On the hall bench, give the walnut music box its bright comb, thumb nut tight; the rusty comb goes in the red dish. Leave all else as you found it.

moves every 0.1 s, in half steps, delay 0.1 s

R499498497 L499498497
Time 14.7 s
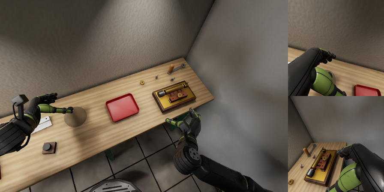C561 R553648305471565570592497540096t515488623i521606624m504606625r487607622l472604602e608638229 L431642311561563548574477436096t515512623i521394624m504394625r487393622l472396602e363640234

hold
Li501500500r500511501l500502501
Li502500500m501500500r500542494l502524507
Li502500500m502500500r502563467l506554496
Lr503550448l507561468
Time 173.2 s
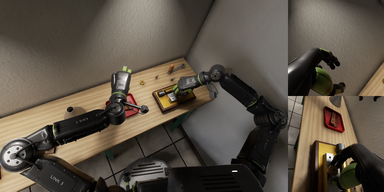C561 R568678348501600500400501508022t514528624i524565625m507565626r490540566l479539559e648639302 L492646347501576565494564424042t515481624i524425626m506425625r490460566l478461559e422629262

R501494498502572504500r500500497l501500497e530476469
R498492499501582506500r500500497
R500492500501584506500r500500497l501501498
R499494502501582503500r500500497l500500498
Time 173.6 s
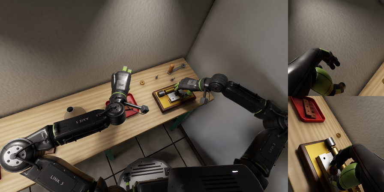C561 R568678348499600502418498557020t515529624i524565625m506564625r490540562l479539556e653635296 L492646347501576565494564424042t515481624i524425626m506425625r490460566l478461559e422629262

R499494502501584503500e482458505
R500494500502586501500t501514496r500500497l500500498
R503494499500588500500
R501496498499596502500e432460537
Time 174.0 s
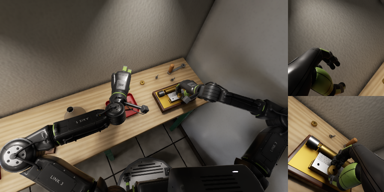C561 R568677348499600503467497594020t514529624i524564625m506563625r491540559l479540553e650628297 L492646347501576565494564424042t515481624i524425626m506425625r490460566l478461559e422629262

R499498497497608501500r499501498l500501498
R499498497497614501500
R501500498494614501500e399478543
R501500498496578502500t503514496r500502499l500501499
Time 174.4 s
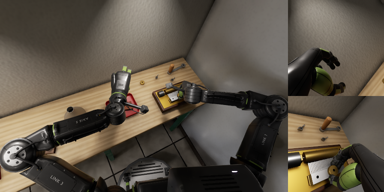C561 R568677348500600502545498590020t513529624i524564625m506564625r490540557l478541551e633621306 L492646347501576564494564424042t515481624i524425626m506425625r490460566l478461559e422629262

R502500497498532499500
R503500495498508499500
hold
hold
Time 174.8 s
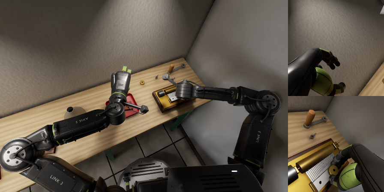C561 R568677348500600501565499576020t513529624i524564625m506564625r490542556l478542551e624619309 L492646347501576565494564424042t515481624i524425626m506425625r490460566l478461559e422629262

R502500497500520500500e479482498
R502500497500542500500t506520494i498490497m500491497r500501500e456464497
R502500497498550499500t506522493i498489497e447460496
R502500497497550501500m500490497e450464496
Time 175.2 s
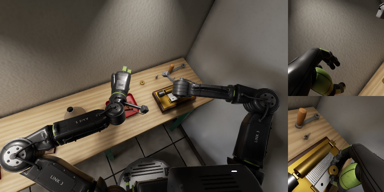C561 R568677348501600501579499561020t512530624i524564625m506564625r490543556l478542551e620615309 L492646347501576565494564424042t515481624i524425626m506425625r490460566l478461559e422629262

R502500497499550502500i497489496e453474498
R503498499502550501500t508521493i497488496m500492497e456480497
R503498499500550500500
R503498499499546502500t510521493
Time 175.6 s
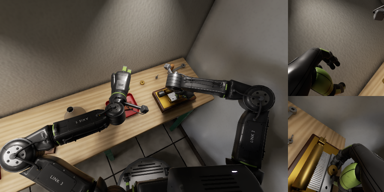C561 R568677347501600501596499528018t510530624i524564625m506563625r490543556l478542551e609609308 L492646347501576565494564424042t515481624i524425626m506425625r490460566l478461559e422629262

R503500499499530502500
Rt512521493
hold
hold
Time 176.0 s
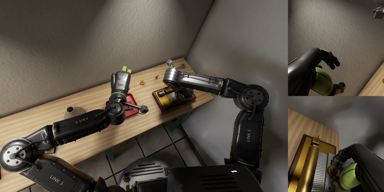C561 R568678347501600500599499511018t510531624i524564625m506562625r490543556l478542551e606610309 L492646347501576565494564424042t515481624i524425626m506425625r490460566l478461559e422629262

R503500499500516500500t514522493i497488496e482488495
R503498499502532501500e471484493
R503498499502538501500
R503500502500538500500
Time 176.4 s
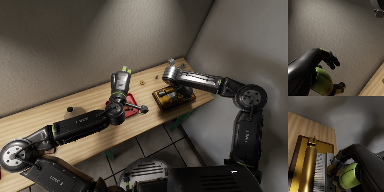C561 R568677347500600500600500497018t513530624i523565625m506562625r490543556l478542551e603608308 L492646347501576565494564424042t515481624i524425626m506425625r490460566l478461559e422629262

R503500502500538500500
R504498501502534501500
R504498501502522501500
hold
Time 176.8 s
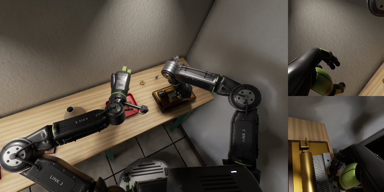C561 R568677347500600500596500472018t512530624i523565625m506562625r490543556l478542551e600610310 L492646347501576565494564424042t515481624i524425626m506425625r490460566l478461559e422629262

hold
R503498499500500500500t513522492i498487496m500494498
hold
hold
R503498499
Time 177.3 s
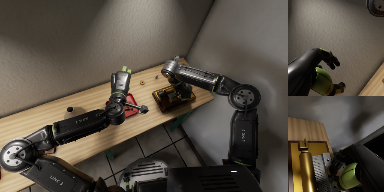C561 R568677347500600500596500472018t513530624i524565625m506562625r490543556l478542551e600611310 L492646347501576565494564424042t515481624i524425626m506425625r490460566l478461559e422629262

Rt511519493i498488496m499495497
R504498501500496500500t505508498i499495499m500498499
R506498502500488500500t500499500i500501500m500501500
R504496501501460498500t500497500i500503500m501503500
R503496499501424498500t501496500i500505500m500505500
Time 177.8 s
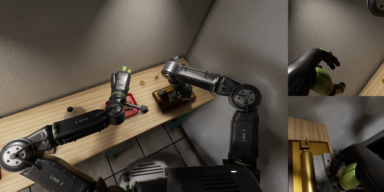C561 R568677347501600500598499479021t511528624i524565626m506563625r490543556l478542551e600610310 L492646347501576565494564424042t515481624i524425626m506425625r490460566l478461559e422629262

R501498498500406500500t501497500m500504500e544474481
R503498499500404500500i500502500
R503498499500434500500t501499500m500502500r500499504l500499503
R501498498500474500500t502499500m500502500
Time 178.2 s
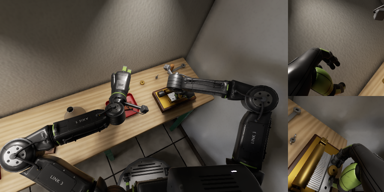C561 R568678347501600500590499544029t512525624i524570626m506567625r490543556l478542551e609606306 L492646347501576565494564424042t515481624i524425626m506425625r490460566l478461559e422629262

Rr500498507l501498506
Rl500499503
Rt501503501i500496500m500498501r500499506l501499505
R502498497500504500500t501504501i500495500m500496501
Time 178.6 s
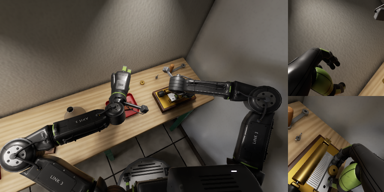C561 R568678348501600500587499549030t514524624i524570625m506569625r490541563l478540556e612606306 L492646347501576564494564424042t515481624i524425626m506425625r490460566l478461559e422629262

R501498498500506500500t501505500i500494500m500496500r500500502
R501498498500508500500t500506500i500494500m500494500l500500501
R501498498500508500500t500501500i500499500m500494500
R501498498500506500500t501504499i499497499m500499499
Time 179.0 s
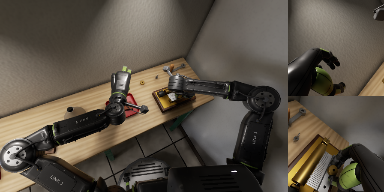C561 R568677347501600500589499545022t514527625i524565626m506564626r490540566l479539559e611606306 L492646347501576565494564424042t515481624i524425626m506425625r490460566l478461559e422629262

R501500498500506500500t502515496i498492498m500495497r500500498l500500499
R501500498502516501500t503523492i498488496m500491495r500500497l501500497
R501498498502526501500t503521493
R501498498500530500500t504521493i498488496r500500497l501501497
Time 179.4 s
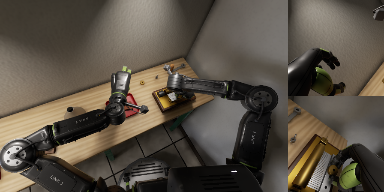C561 R568678347501600501593499536020t513529624i524564626m507564625r490540564l479539558e609606307 L492646347501576565494564424042t515481624i524425626m506425625r490460566l478461559e422629262

R503498499499532502500t505522493i498487496m499490496r500500497e478502504
R503498499499532502500t507524492i498486496m499488496r500500497l500500498
R501498498500530500500t509527490i497485495m499487495r500500497l500500498
R502498497500528500500t511529489l500500498
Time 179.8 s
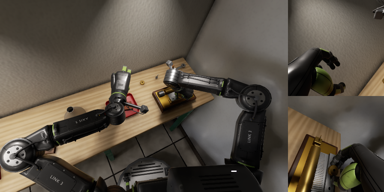C561 R568678348500600500599500513019t510530624i525563626m506563625r490540561l479540555e605607308 L492646347501576565494564424042t515481624i524425626m506425625r490460566l478461559e422629262

R502498497500526500500m499486494r500501497l500501498
R502498497500518500500l500501498
hold
Rt512528489r499501498l500501499
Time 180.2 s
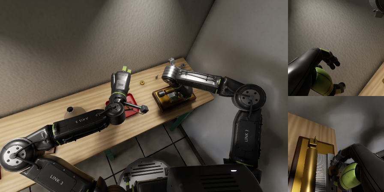C561 R568678348501600501600499498018t510530624i524562625m506564625r491541558l479541552e602609309 L492646347501576564494564424042t515481624i524425626m506425625r490460566l478461559e422629262

hold
R502498497499502502500
R502498497499512502500t513529489i497485495r500502499
R502498497500524500500
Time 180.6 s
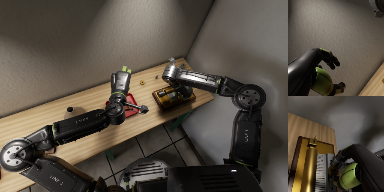C561 R568678348500600500600500497018t511530624i524562625m506564625r490542556l478542551e602609309 L492646347501576565494564424042t515481624i524425626m506425625r490460566l478461559e422629262

R502498497500522500500
hold
hold
R503498495500486500500t511525491i497488495m499487494
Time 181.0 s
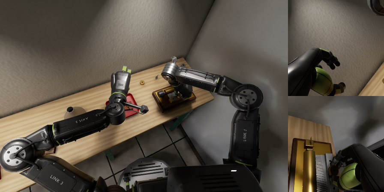C561 R568677348501600500599499486018t512530624i525562626m506564625r490543556l478542551e601610309 L492646347501576565494564424042t515481624i524425626m506425625r490460566l478461559e422629262

R503494495500472500500t505511497i498495498m500495498
R502478497500480500500t499499500i500501500m500501500
R502456497502490501500t498498500i500502500m500503500
R502428497509480501500t498496500i500504500m500505500e508448467
